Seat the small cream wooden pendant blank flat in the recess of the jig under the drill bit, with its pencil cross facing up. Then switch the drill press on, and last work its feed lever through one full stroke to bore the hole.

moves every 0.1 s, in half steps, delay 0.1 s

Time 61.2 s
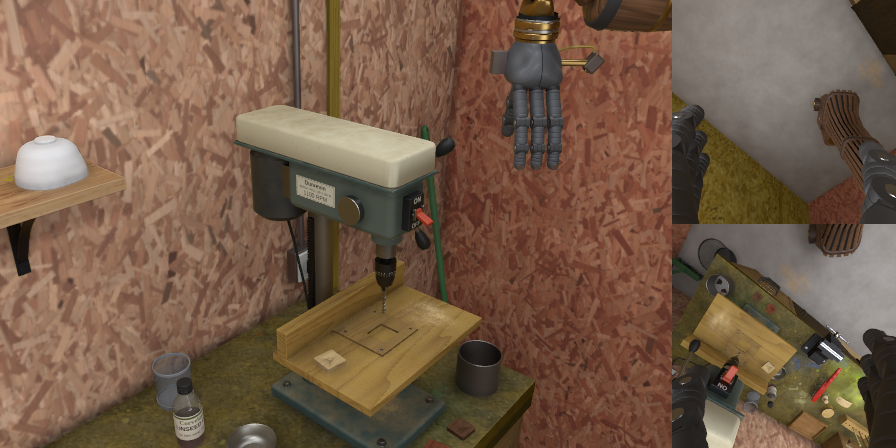C526 R568575477500600500503500400126t500425645i523574647m500574647r477574647e651535468 L577575206500600500497500600126t500576645i523426647m500426647r477426647e652544239

hold
Ri500503499r500503499
Ri500511495r500511495
Ri500517491r500517491
Ri500519489r500519489
Ri500516489r500516489
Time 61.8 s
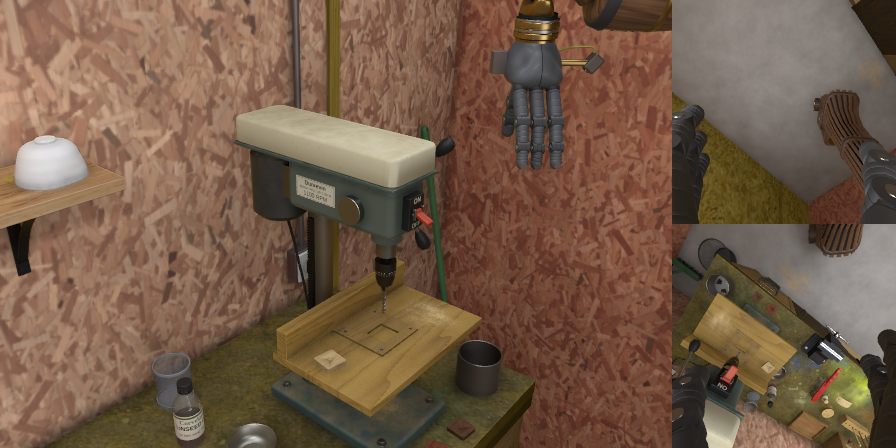C526 R568575477500600500503500400126t500425645i523586641m500574647r477586641e651535468 L577575206500600500497500600126t500576645i523426647m500426647r477426647e652544239

Ri500512491r500512491
Ri500508493r500508493
Ri500505496r500505496
Rt500501500m500499500
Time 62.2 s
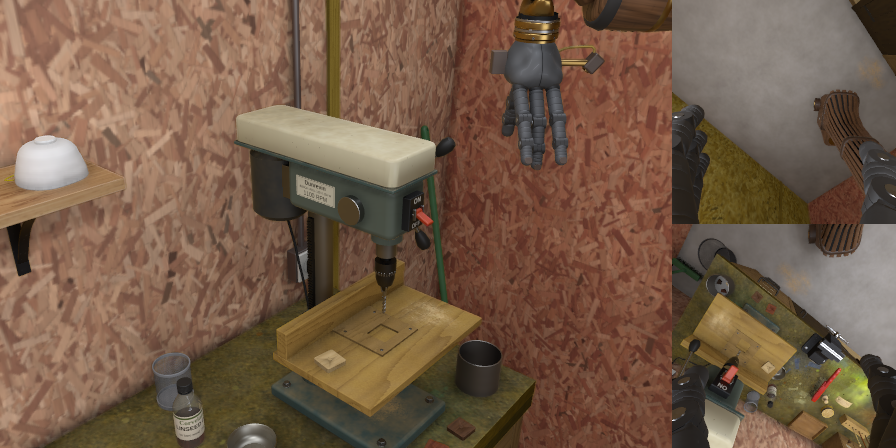C526 R568575477500600500503500400126t500424645i523601630m500574647r477601630e651535468 L577575206500600500497500600126t500576645i523426647m500426647r477426647e652544239

R495504495496500501500t500509500m500491500
R488510489487498501500t500512500m500488500
R475524482479494504500t500511500m500489500
R462538475470490508500t500509499m500490499
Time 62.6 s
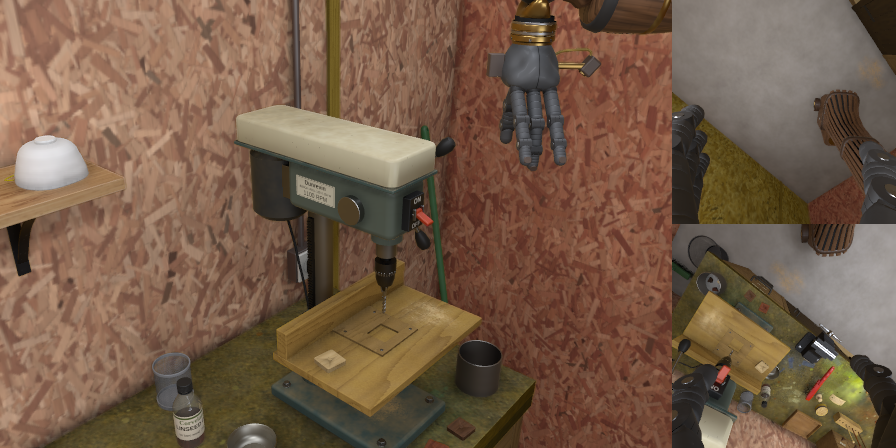C526 R566576475499600494504494400112t500434646i523603629m500563647r477603629e650536469 L577575206500600500497500600126t500576645i523426647m500426647r477426647e651544239

R453552469463488512500t500507499m500489499 L500498502
R448562466459486518500t500506500m500489500
R446566464458486524500t500507500m500488500
R446568464459486528500t500507500m500487500
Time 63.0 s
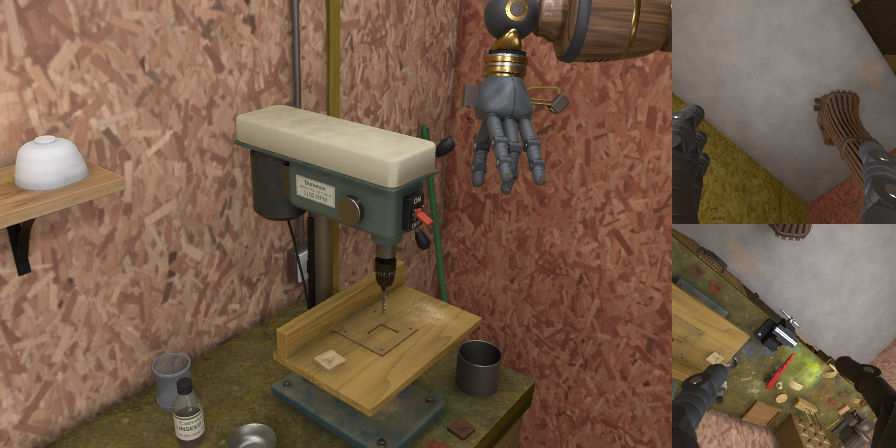C526 R555588468491594466516468407091t500442645i523603629m500550647r477603629e646542475 L577575206500600500497500600126t500576645i523426647m500426647r477426647e651544239

R449566460461490530500t500508500m500488500
R450562458460492532500t500509500m500495500
R450558458464496535500t500509500m500495500
R451556461466502536500t500509500m500497500
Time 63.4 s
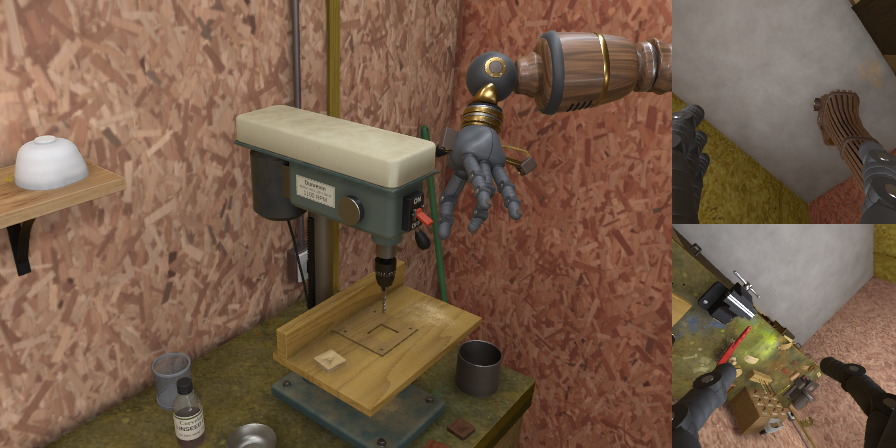C526 R543602459475575439532447421071t500450645i523603629m500539647r477603629e644553487 L577575206500600500497500600126t500576645i523426647m500426647r477426647e651544239

R453552463467506538500t500509500
R456546466469510538500t500499500
R458540468471516539500t500506499i500497502m500486497r500497502
R459536471475522540500t500504500i500499500m500499500r500499500
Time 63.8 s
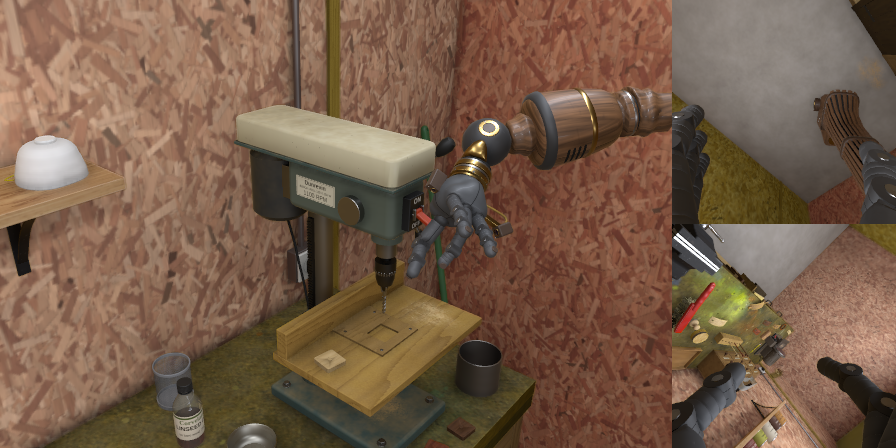C526 R532612451454549426544441432061t500456645i523603629m500536647r477603629e644569497 L577575206500600500497500600126t500576645i523426647m500426647r477426647e651544239

R462534475479526539500i500501499m500503501r500501499
R465530482482530537500t500503500
R469530491485536532500i500501500m500503500r500501500
R472526498488540528500
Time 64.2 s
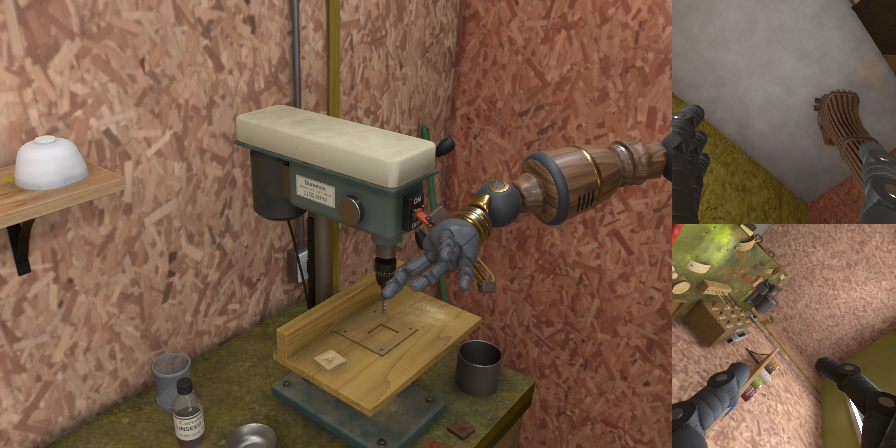C526 R524619446429522433546443432056t500461645i523603629m500535647r477603628e647590505 L577575206500600500497500600126t500576645i523426647m500426647r477426647e651544239

R476522505493542523500
R483524513496544518500
R490524518499546512500e507576497
R495524523503546507500e508594491
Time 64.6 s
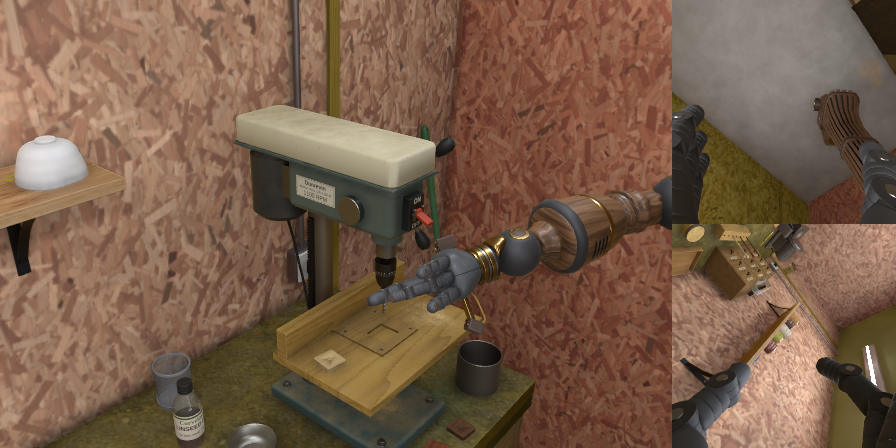C526 R519625449409506459532446422056t500462645i523603629m500536646r477603629e650612508 L577575206500600500497500600126t500576645i523426647m500426647r477426647e651544239

R500528531506546501500
R502534537507546495500
R507538542509546488500
R511542545510546482500
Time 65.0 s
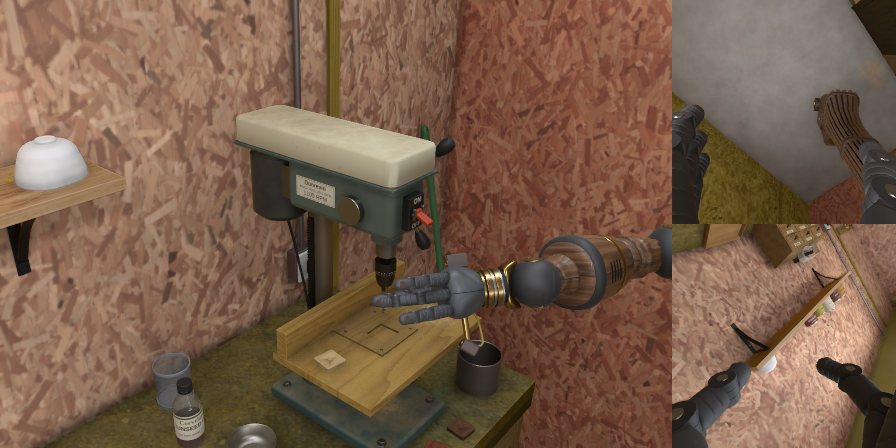C526 R518631457401509492502449414056t500462645i523602629m500536646r477602629e650634504 L577575206500600500497500600126t500576645i523426647m500426647r477426647e651544239

R515544546509544477500
R516548549508540473500
R516552549509538467500 L502500498
R522552550508536465500 L508498500
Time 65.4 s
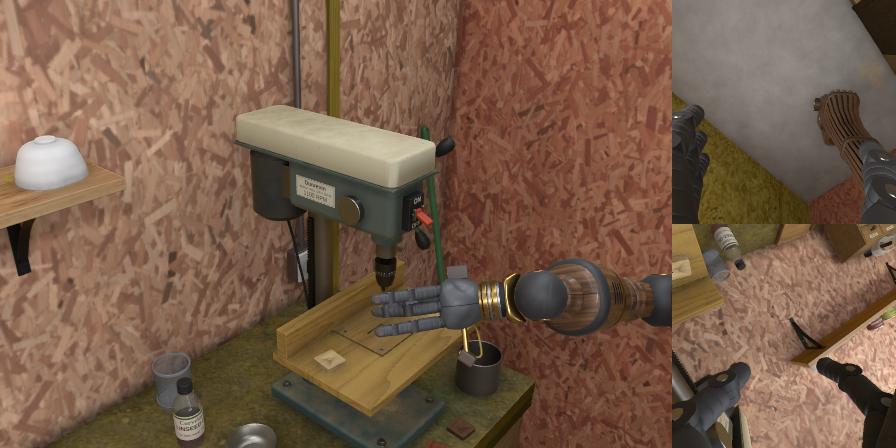C526 R521642467406526523467458415056t500462645i523602629m500536646r477602629e646654495 L577575206500600500497500600126t500576645i523426647m500426647r477426647e651544239

R522552552504534462500 L506498501
R517556553501532459500 L497498503
R509558551499528457500
R504558550497526456500 L491502502
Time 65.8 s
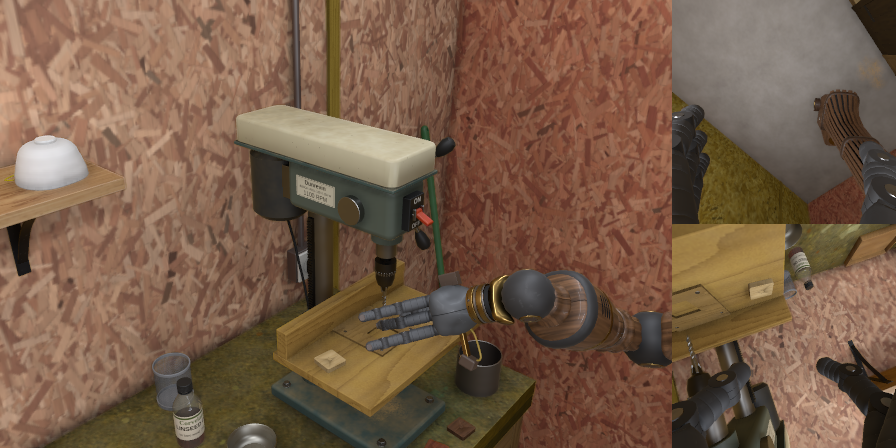C526 R526655478426550544438474426056t500462645i523602629m500536646r477602629e637667484 L578574206500600500497500600126t500576645i523426647m500426647r477426647e652544239

R504554546495524458500
R506546538494522462500
R504536529495518466500
R499526522495512476500
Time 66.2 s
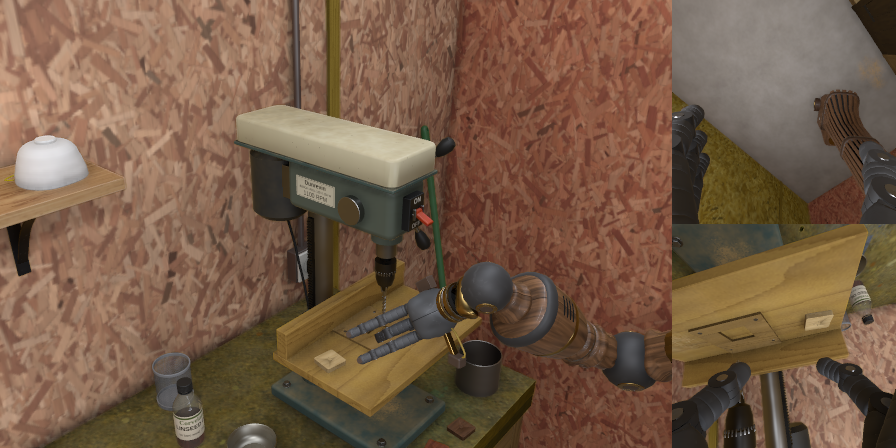C526 R527667488453571552422493438056t500462645i523602629m500536646r477602629e626672474 L577575206500600500497500600126t500576645i523426647m500426647r477426647e651544239

R497516516497508485500
R498508508
hold
hold
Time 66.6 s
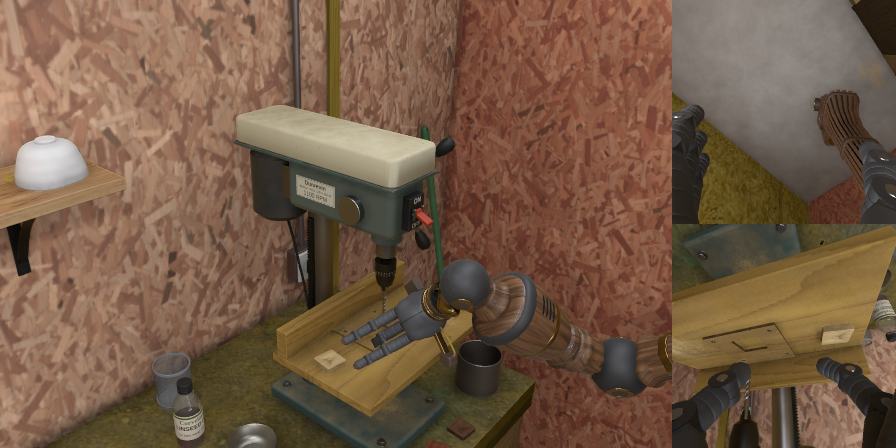C526 R527670491463576553418500442056t500462645i523602629m500536646r477602629e620672470 L577575206500600500497500600126t500576645i523426647m500426647r477426647e652544239

hold
hold
R485508503498498500500
R462516504496496499500
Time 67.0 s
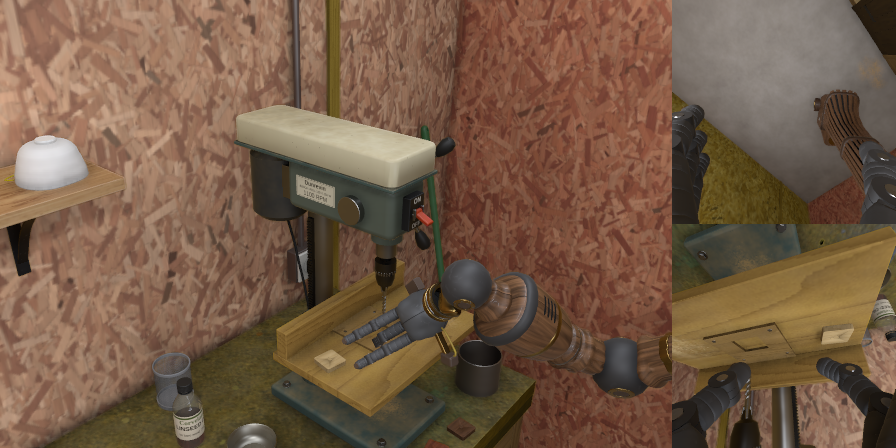C526 R527670491462576553418500442056t500462645i523602629m500536646r477602629e620672470 L578575206500600500497500600126t500576645i523426647m500426647r477426647e652544239

R440526505496494499500 L500498502
R423534504498492498500
R420536503498490498500
R424532502498490500500 L500500498
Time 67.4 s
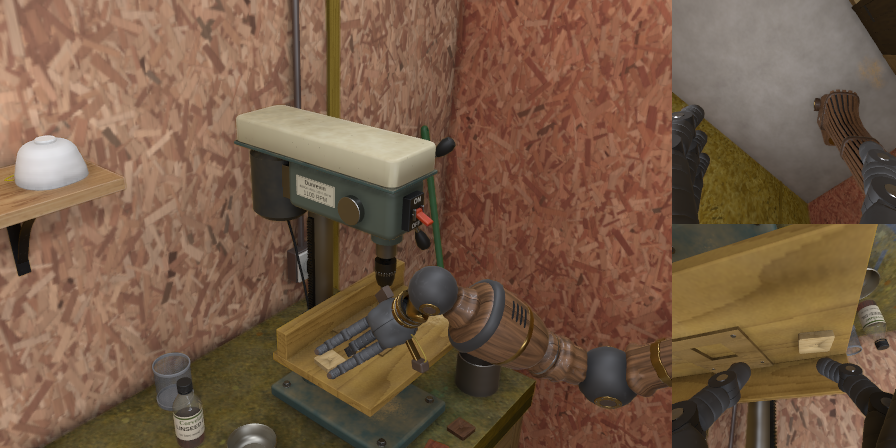C526 R513677492462578549421500438056t500462645i523602629m500536646r477602629e612671463 L577574206500600500497500600126t500576645i523426647m500426647r477426647e652544239

R442524502500492500500
R463516502500494500500
R485506503
hold
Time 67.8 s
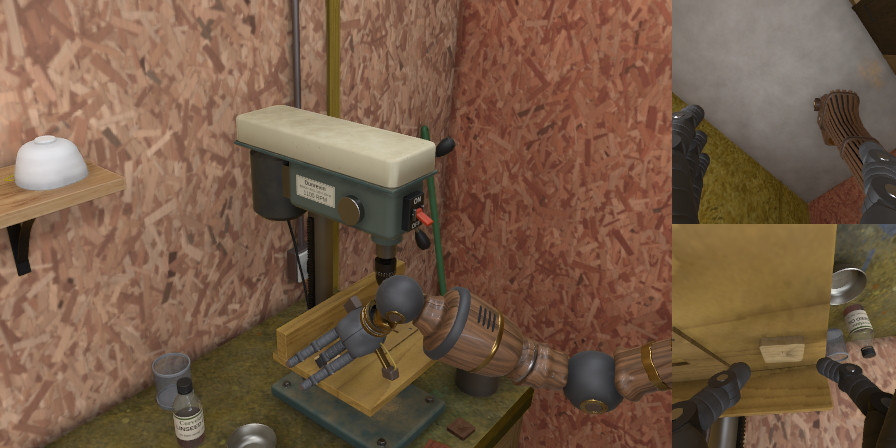C526 R501682492460579546425500434056t500462645i523602629m500536646r477602629e604669457 L577575206500600500497500600126t500576645i523426647m500426647r477426647e651544239

hold
hold
R498500498 L502500498
R497500497
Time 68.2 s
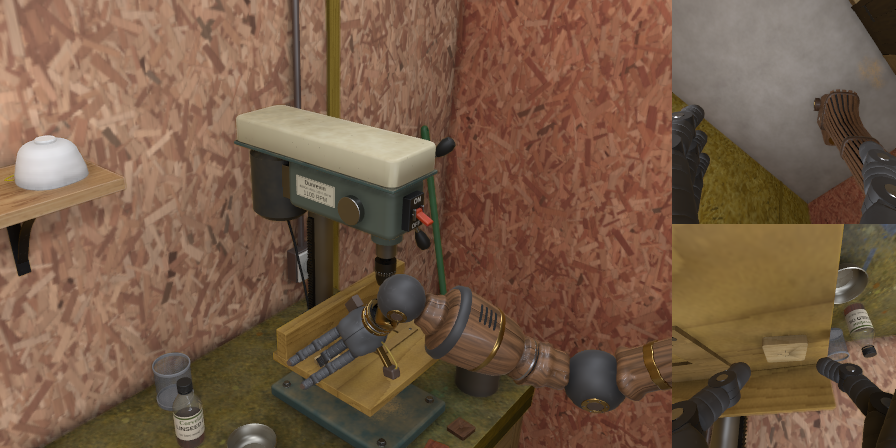C526 R502681493459579546425500434056t500462645i523602629m500536646r477602629e604669457 L577574206500600500497500600126t500576645i523426647m500426647r477426647e651544239

R493504505t500508500m500492500
R486510517500502500500t500512500m500488500
R485514521500504500500t500512500m500488500
R492512517t500509500m500493500 L506498501
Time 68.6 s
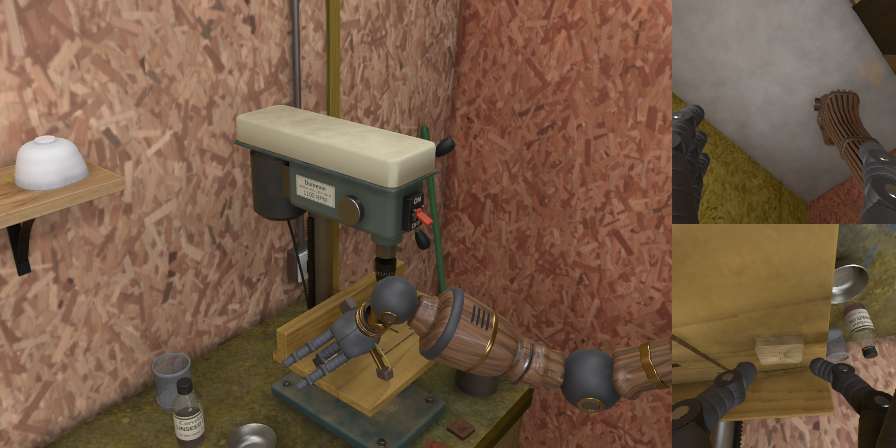C526 R499683494460579546424500435041t500469645i523602629m500528647r477602629e603668457 L577575206500600500497500600126t500576645i523426647m500426647r477426647e652544239

R496510511t500505499m500494499 L500498502
R496512507t500503500m500497500
R497510505t500504499m500495499 L492500500
Rt500508498i500497502m500490497r500497502
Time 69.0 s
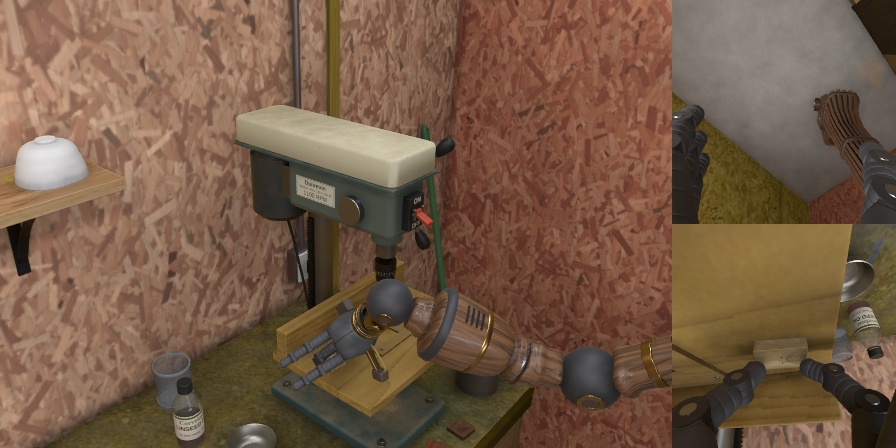C526 R498685496460579547424499435028t500475645i523602629m500521646r477602629e601666456 L578575206500600500497500600126t500576645i523426647m500426647r477426647e652544239

Rt500513496i500494505m500483494r500494505
Rt500512496i500494505m500485495r500494505
Rt500508497i500494505m500492497r500494505 L503498503
Rt500493503i500505496m500513506r500505496 L504500499
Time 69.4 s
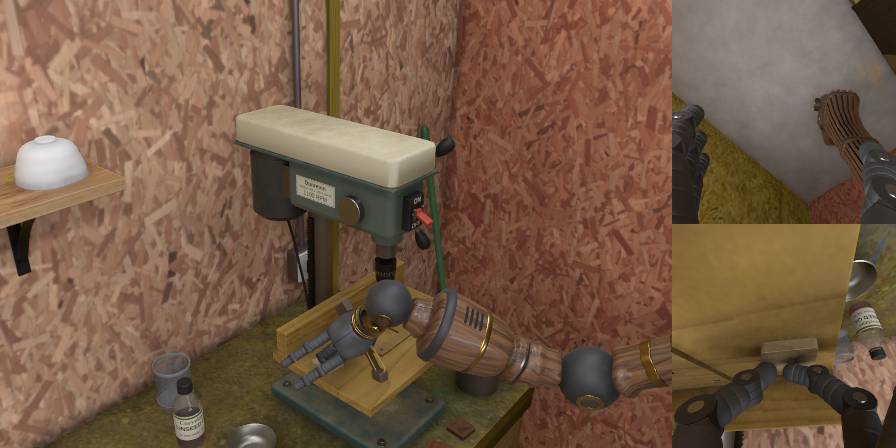C526 R498686497460579547424500436001t500486642i523597634m500505641r477597634e602667457 L577575206500600500497500600126t500576645i523426647m500426647r477426647e651544240

Rt500489504
Rt500488505m500515506
Rt500495502m500513504
Rt500499500m500512503
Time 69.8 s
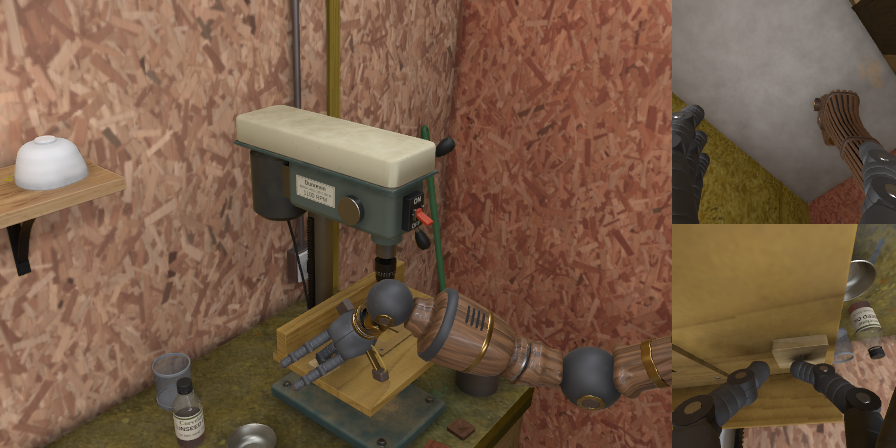C526 R498685496460579547424500435019t500477645i523602630m500514645r477602630e602667457 L578575206500600500497500600126t500576645i523426647m500426647r477426647e651544239

Rt500502499m500511503 L497498503
Rm500511503
hold
R498500500t500492500m500520502
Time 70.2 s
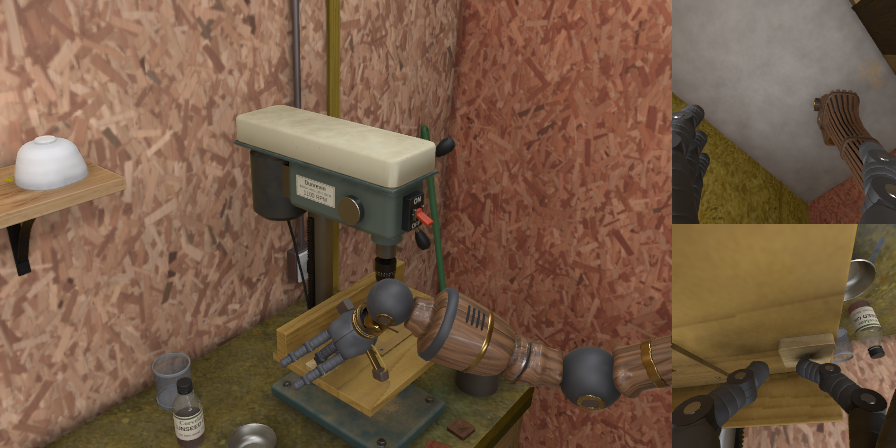C526 R498685497460579547424500435023t500478645i523602630m500519646r477602630e602667457 L578575206500600500497500600126t500576645i523426647m500426647r477426647e651544239

R498490500t500484500m500529500
R498484498m500527499
R501482494m500508499
R503486488m500494500
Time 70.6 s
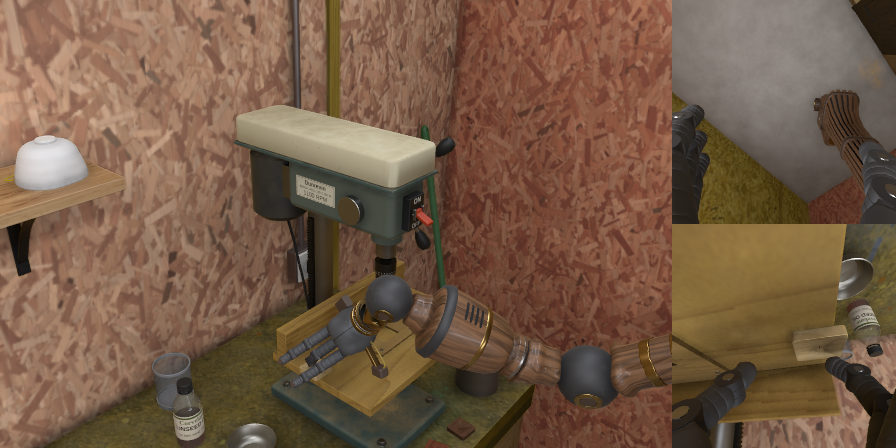C526 R498683496460579547424500435063t500465645i523602630m500546647r477602630e601666457 L577575206500600500497500600126t500576645i523426647m500426647r477426647e651544239

R506488483m500490500
R507492479
R505496478
R506498481500498500500
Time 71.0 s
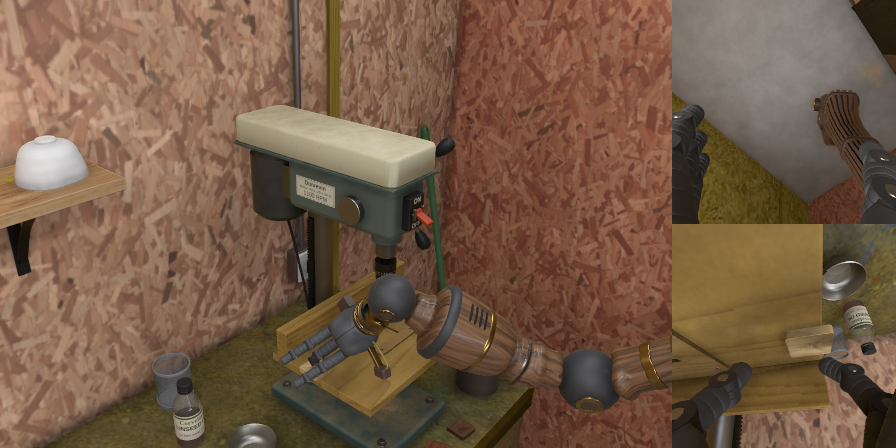C526 R499681492460579547424500435057t500463645i523602630m500537647r477602630e601667455 L577575206500600500497500600126t500576645i523426647m500426647r477426647e651544240

R507498479
R504500480
R501500488
hold
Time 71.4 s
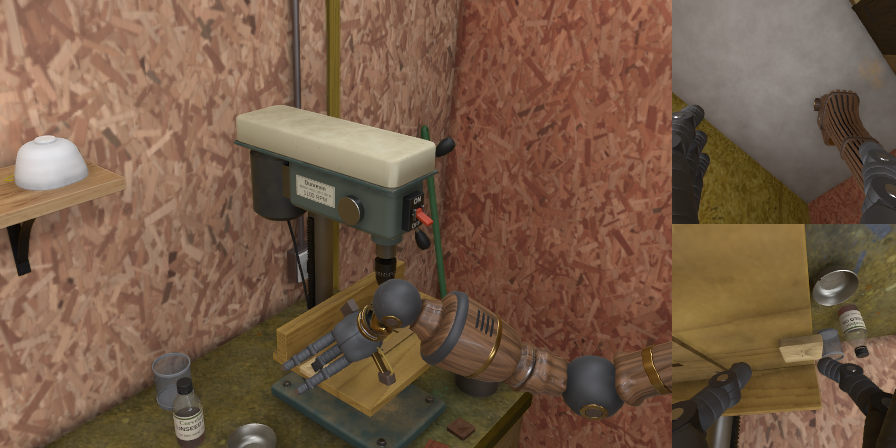C526 R500681488459579547424500435056t500463645i523602630m500537647r477602630e602669453 L577575206500600500497500600126t500576645i523426647m500426647r477426647e651544239

hold
R500500502
R502498502
R503498503
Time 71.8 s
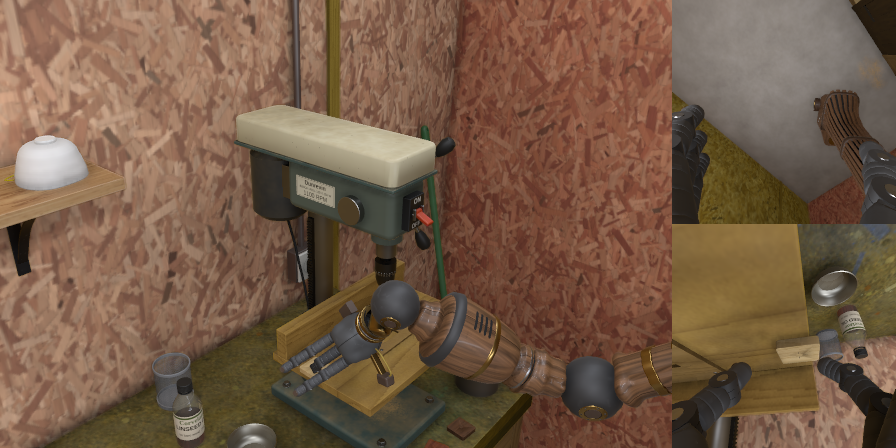C526 R499681488460579547424500435056t500463645i523602630m500537647r477602630e601669453 L577575206500600500497500600126t500576645i523426647m500426647r477426647e651544239

hold
R491502504500494500500
R472508508500486500500
R465512511500484500500
